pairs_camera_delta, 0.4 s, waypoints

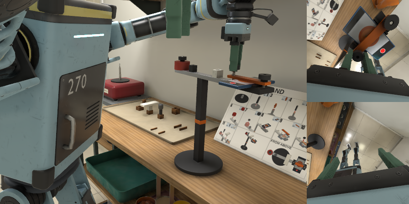R 42 -117 424, 0 96 27, -23 27 -94, 110. L 240 -105 774, -1 96 28, -51 23 -83, 28. Base. Camera 498, 0 -96 -27

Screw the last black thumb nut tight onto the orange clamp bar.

R: rotation rx=-0.1 ry=+0.0 rz=-0.1 | L: position x=+0 y=+8 z=+2 grip=-28 | base forward=+0 left=+0 turn_left=+0.0
